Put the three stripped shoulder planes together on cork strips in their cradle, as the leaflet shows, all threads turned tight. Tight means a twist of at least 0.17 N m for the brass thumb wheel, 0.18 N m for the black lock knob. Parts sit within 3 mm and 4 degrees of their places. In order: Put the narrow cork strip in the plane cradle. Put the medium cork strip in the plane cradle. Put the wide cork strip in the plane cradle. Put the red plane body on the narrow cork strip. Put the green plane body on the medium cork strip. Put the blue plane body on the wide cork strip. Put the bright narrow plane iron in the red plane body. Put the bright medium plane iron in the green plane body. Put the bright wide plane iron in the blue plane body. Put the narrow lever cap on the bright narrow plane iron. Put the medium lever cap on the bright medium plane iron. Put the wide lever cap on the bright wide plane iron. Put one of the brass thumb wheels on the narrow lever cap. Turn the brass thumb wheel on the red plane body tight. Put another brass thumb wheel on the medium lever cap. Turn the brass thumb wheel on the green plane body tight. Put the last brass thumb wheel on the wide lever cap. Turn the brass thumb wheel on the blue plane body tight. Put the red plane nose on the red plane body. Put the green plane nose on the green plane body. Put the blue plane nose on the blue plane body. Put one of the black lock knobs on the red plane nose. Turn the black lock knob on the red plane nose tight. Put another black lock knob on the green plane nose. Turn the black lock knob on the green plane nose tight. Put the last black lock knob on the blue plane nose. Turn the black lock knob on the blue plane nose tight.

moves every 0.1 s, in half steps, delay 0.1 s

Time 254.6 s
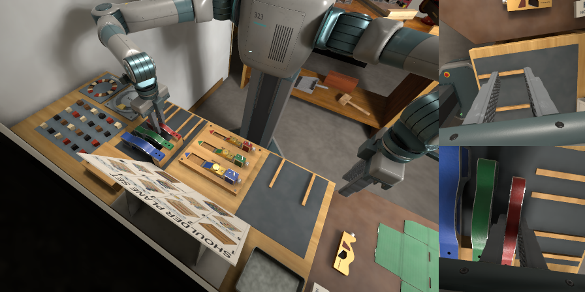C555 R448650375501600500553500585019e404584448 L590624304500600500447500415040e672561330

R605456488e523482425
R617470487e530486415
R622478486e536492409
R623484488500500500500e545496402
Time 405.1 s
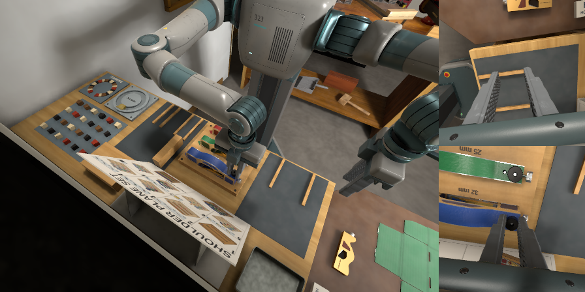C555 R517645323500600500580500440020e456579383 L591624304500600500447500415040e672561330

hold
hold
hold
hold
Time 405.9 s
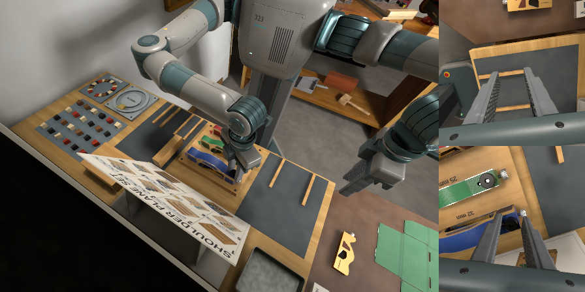C555 R517645323500600500549500413033e456580383 L591624304500600500447500415040e672561330

R498496504
R498486504
R495472507
R489454517500490500500
R476442533500478500500
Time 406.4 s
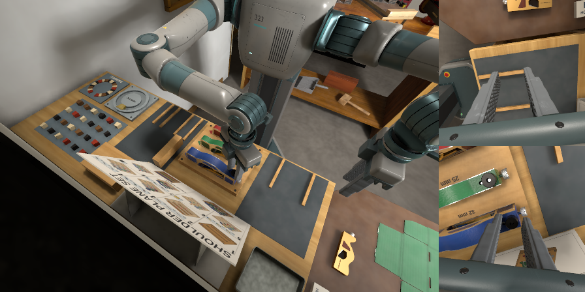C555 R517643324500600500549500413033e456579383 L591624304500600500447500415040e672561330

R458440559500462500500
R439444580500448500500
R429454596500438500500
R425462600500432500500
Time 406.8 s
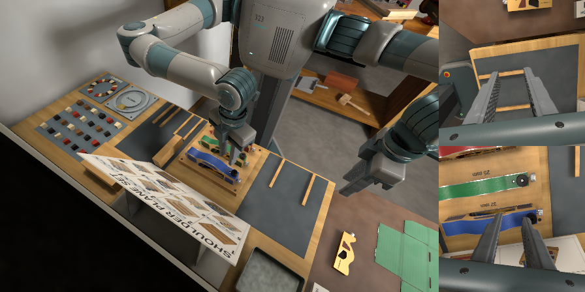C555 R509633333500600499568499427033e447574388 L591624304500600500447500415040e672561330

R423468601501430502500
R424472603501430502500
R423472604503430500500
R423472604503432500500
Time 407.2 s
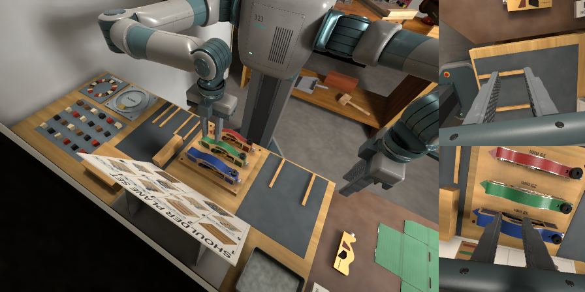C555 R496628350500600499592500460033e432571401 L591624304500600500447500415040e672561330

R423472604503432500500
R423474604503430500500
R423474604503430500500e433486606
R422476603501430502500e439476611
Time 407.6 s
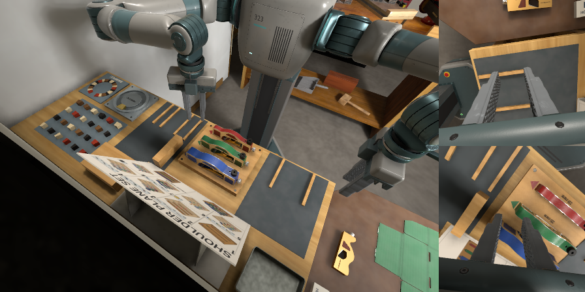C555 R483623367500600499600500500033e418570417 L590624304500600500447500415040e672561330

R430478593500436500500e448480606
R439486586503444500500e456492597
R450494568503456500500
R461502553503466500500
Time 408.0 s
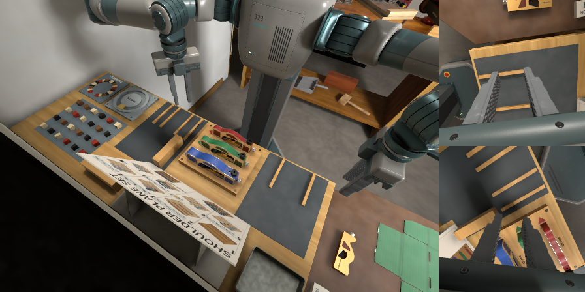C555 R471620382500600499593500536033e408567436 L591624304500600500447500415040e672561330

R476506533500478500500
R485508520500488500500
R493506511500494500500
hold
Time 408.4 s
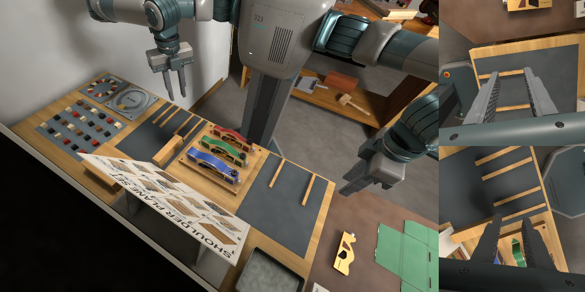C555 R466621388500600499588500548033e405569444 L590624304500600500447500415040e672562330

hold
hold
hold
hold
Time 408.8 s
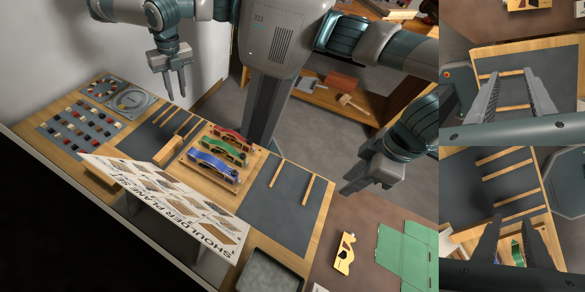C555 R466621388500600500587500549033e405569445 L590624304500600500447500415040e672562330

hold
hold
hold
hold
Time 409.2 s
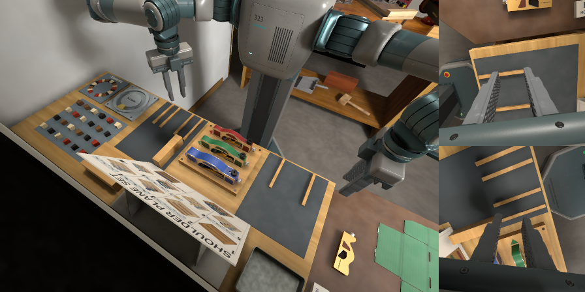C555 R466621388500600500587500549033e405569445 L590624304500600500447500415040e672562330

done
